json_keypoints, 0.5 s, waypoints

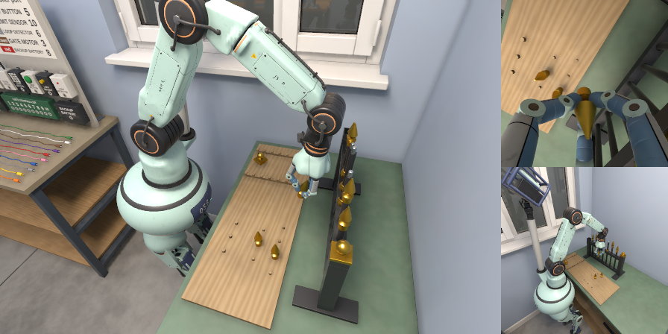R 434 -13 220, -13 2 -99, 99 0 -13, 11, tips 0 -13 146, 13 7 146, -12 7 147. Base. Camera 488 -555 787, -27 70 -67, 95 32 -5
{"arm": {"points": [448.9, -15.4, 338.9, 418.1, -12.6, 221.9, 449.1, -12.4, 217.9], "thumb": [0.0, -12.9, 145.6], "index": [12.7, 7.2, 146.1], "middle": [-11.6, 6.9, 146.6]}, "base": [0.0, 0.0, 0.000]}

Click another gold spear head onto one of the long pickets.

{"arm": {"points": [497.0, 36.9, 468.9, 470.7, 40.0, 351.4, 490.8, 40.0, 348.7], "thumb": [0.0, 0.7, 138.7], "index": [-6.7, -2.9, 133.6], "middle": [7.9, -5.5, 133.1]}, "base": [0.3, 0.3, 0.000]}
